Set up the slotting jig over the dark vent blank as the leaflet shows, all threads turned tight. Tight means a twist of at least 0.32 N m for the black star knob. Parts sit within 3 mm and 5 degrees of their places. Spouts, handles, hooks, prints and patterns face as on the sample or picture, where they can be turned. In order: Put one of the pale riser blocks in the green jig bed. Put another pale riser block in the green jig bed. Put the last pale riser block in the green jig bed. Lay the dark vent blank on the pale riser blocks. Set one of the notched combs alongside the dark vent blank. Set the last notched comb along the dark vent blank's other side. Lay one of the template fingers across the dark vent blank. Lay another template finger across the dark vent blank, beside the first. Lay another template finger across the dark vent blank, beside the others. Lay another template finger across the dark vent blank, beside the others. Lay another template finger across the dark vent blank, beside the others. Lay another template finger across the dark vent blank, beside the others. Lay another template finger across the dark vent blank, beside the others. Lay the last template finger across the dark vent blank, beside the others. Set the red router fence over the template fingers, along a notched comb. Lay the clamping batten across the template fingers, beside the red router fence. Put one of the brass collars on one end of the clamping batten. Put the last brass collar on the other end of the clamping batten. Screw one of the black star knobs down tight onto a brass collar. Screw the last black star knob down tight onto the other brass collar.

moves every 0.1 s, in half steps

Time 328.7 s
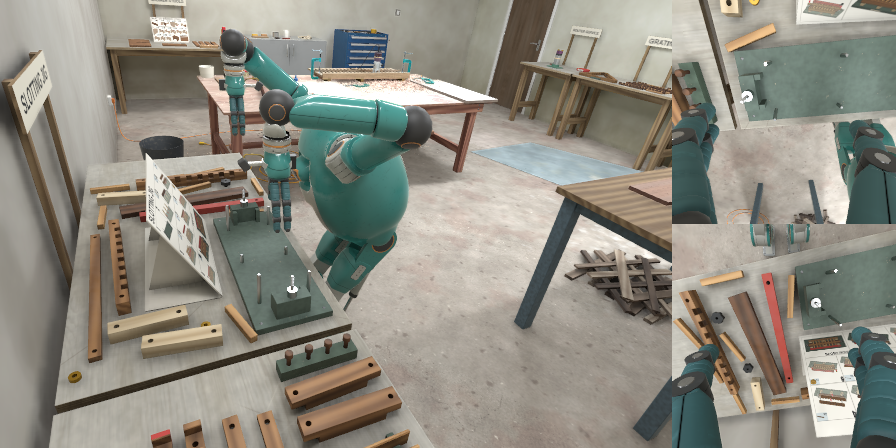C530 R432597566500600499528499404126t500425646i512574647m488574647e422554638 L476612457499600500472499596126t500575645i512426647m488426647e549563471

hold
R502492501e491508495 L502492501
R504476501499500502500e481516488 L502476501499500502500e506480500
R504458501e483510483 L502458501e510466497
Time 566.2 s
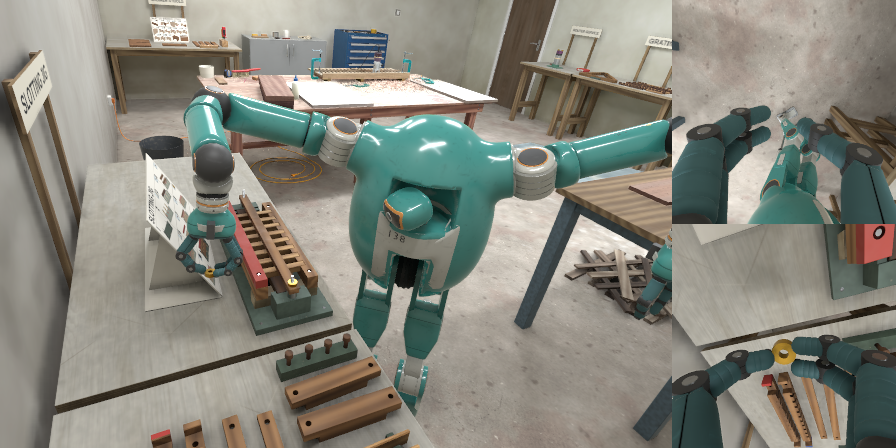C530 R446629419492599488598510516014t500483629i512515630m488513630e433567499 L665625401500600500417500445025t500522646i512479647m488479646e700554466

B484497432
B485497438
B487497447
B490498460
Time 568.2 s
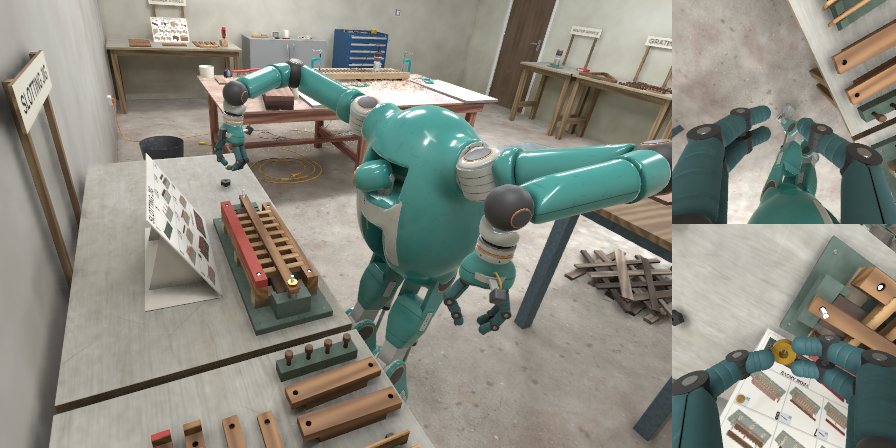C530 R427629551486599496583509445014t500483629i512515630m488513630e474567620 L574625387500600500401500517025t500522646i512479647m488479646e642554410

B494494461
B496496474
B499498488
hold
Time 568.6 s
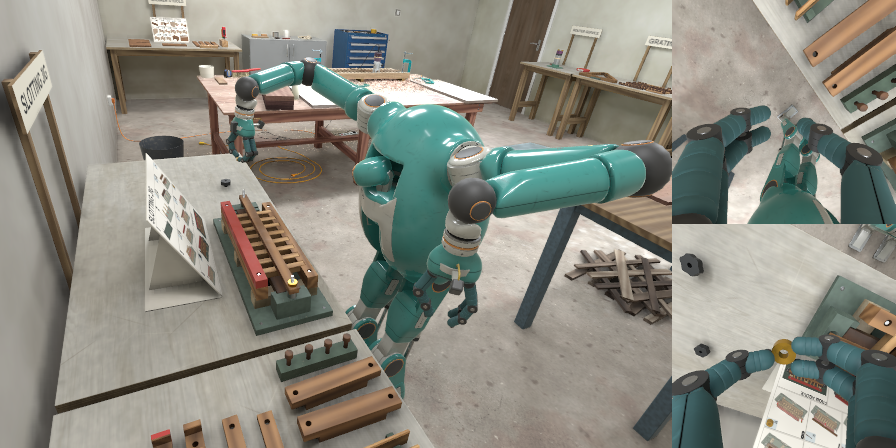C530 R432629569486599498576509436014t500483629i512515630m488513630e484567630 L560625391500600500404500527025t500522646i512479647m488479646e633554406

hold
hold
hold
R502508490500498500500
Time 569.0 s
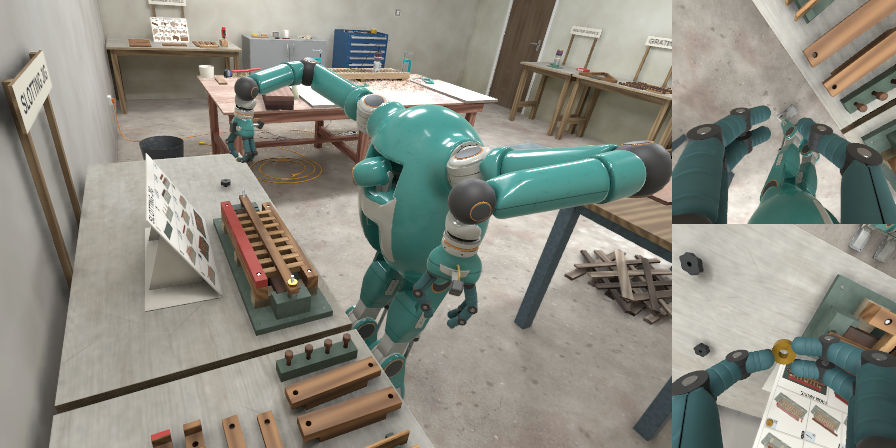C530 R431629569486599498577510436014t500483629i512515630m488513630e483567630 L560625390500600500404500527025t500522646i512479647m488479646e633554407

R504518478500494500500
R510530457500492500500
R514538439500492500500
R519540430500492500500
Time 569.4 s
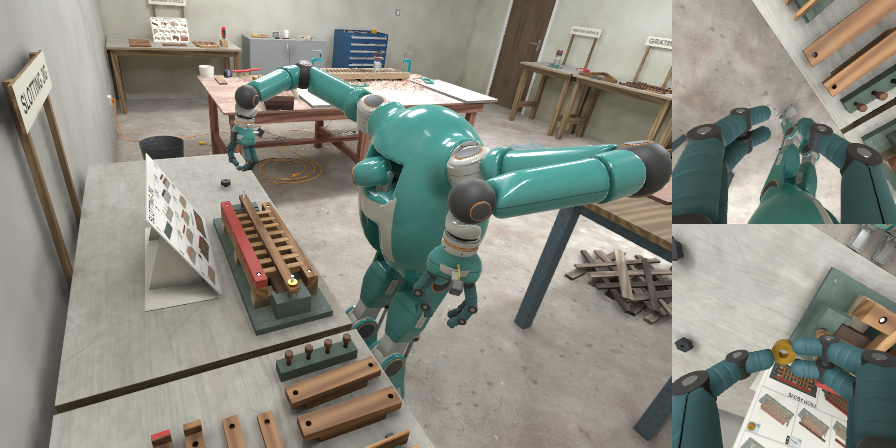C530 R433633562486599497579510440014t500483629i512515630m488513630e478570626 L560625390500600500404500527025t500522646i512479647m488479646e633554407

R523538430
R522532442498498501500
R517526458
R510516475
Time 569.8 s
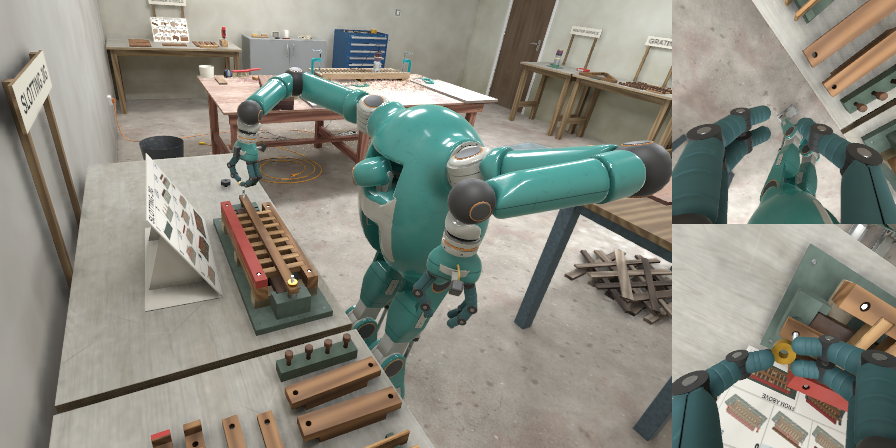C530 R437641548486599497581510442014t500483629i512515630m488513630e472574619 L560625390500600500404500527025t500522646i512479647m488479646e633554407

R505510488
R503504496
hold
R500500500
hold
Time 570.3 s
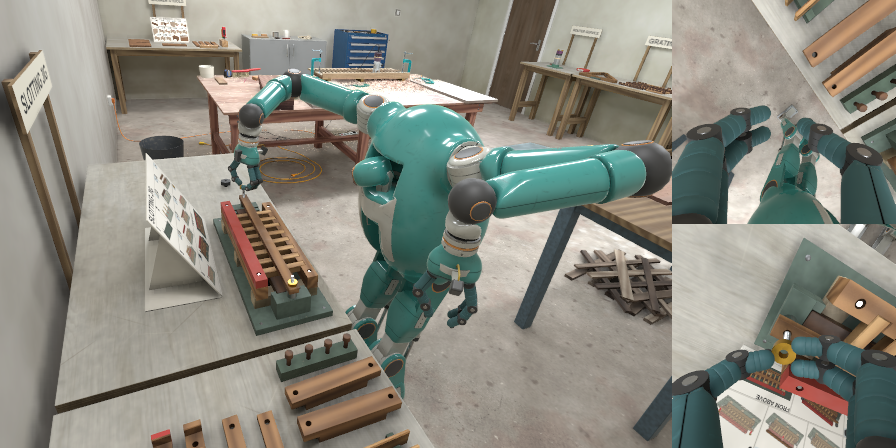C530 R438643546486599496581510442014t500483629i512515630m488513630e471575617 L560625390500600500404500527025t500522646i512479647m488479646e633554407

hold
R500500500502500499500
R500502500505500497500
R499504498509500495500
R499504498512500496500
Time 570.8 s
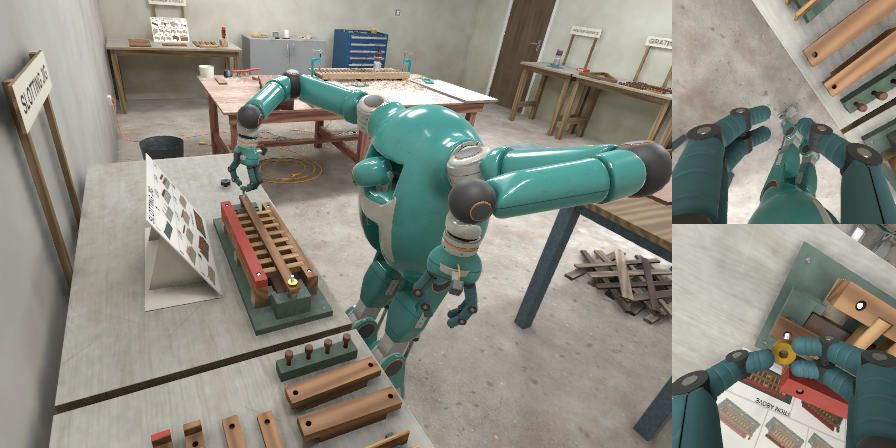C530 R438644546488599500581510442014t500483629i512515630m488513630e470575616 L560625390500600500404500527025t500522646i512479647m488479646e633554407

R501506497510500497500
R502510499505502497500
R500516500
R498520501
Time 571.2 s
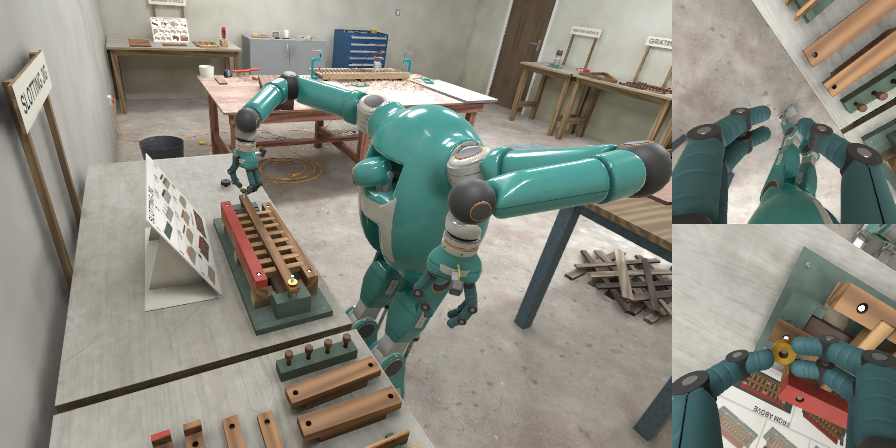C530 R438646546489599505581511442014t500483629i512515630m488513630e468577613 L560625390500600500404500527025t500522646i512479647m488479646e633554407

R500522500e498502496
R500522500
R500516500
R500512500
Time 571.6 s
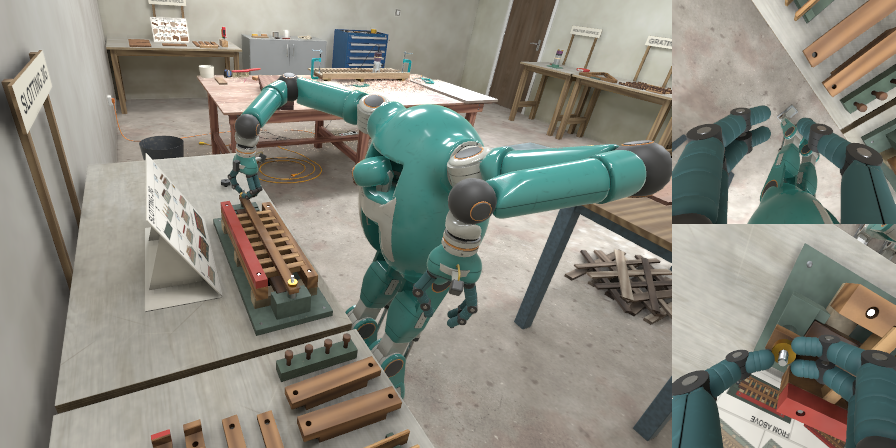C530 R438650546489599505581511442014t500483629i512515630m488513630e468578612 L560625390500600500404500527025t500522646i512479647m488479646e633554407

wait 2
R500502500t500502500i500497499m500499500
Rt500501500i500499500
Rt500499500i500501500m500501500
Rt500498500i500502500m500503500
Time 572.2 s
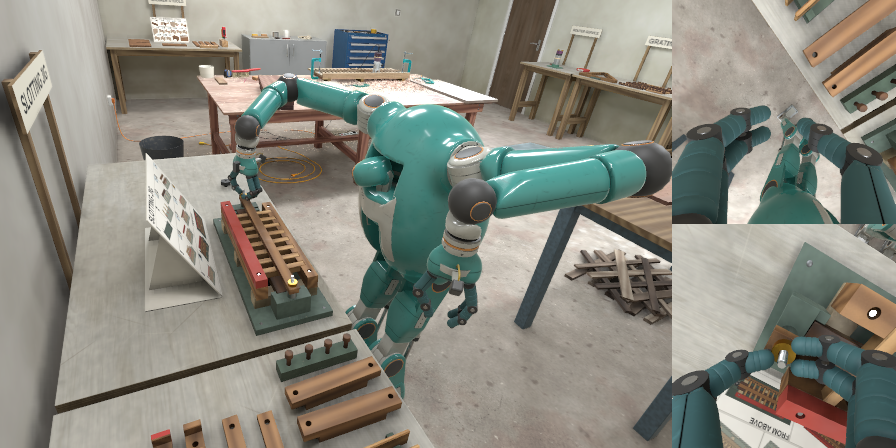C530 R438651546489599505581511442014t500483629i512515630m488513631e468578612 L560625390500600500404500527025t500522646i512479647m488479646e633554407

R500496500t500496500i500504500m500504500
R500488500t500499500i500501500m500501500
R496472506500498500500t500495500i500505500m500506500
R492462515t500488500i500513500m500514500
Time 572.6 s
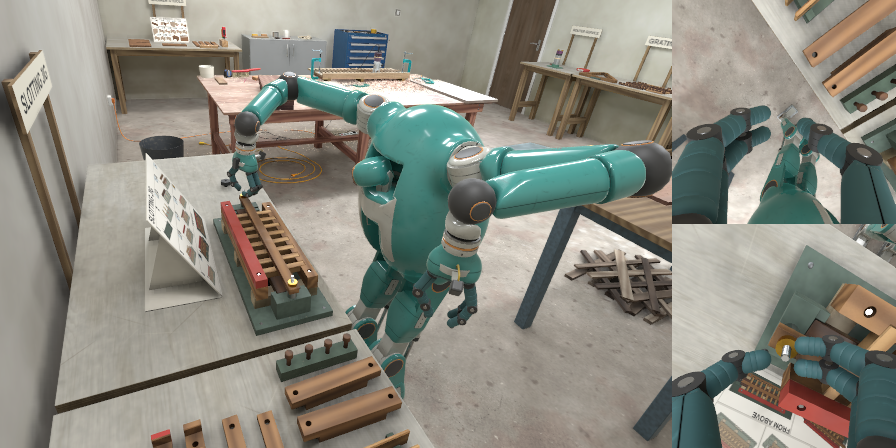C530 R438647547489599505581511443022t500479629i512518630m488518631e468577613 L560625390500600500404500527025t500522646i512479647m488479646e633554407

R482458536499494498500t500487501i500514500m500515500
R474464556497488495500t500491501
R466478575496482493500i500505500
R461496587498480492500
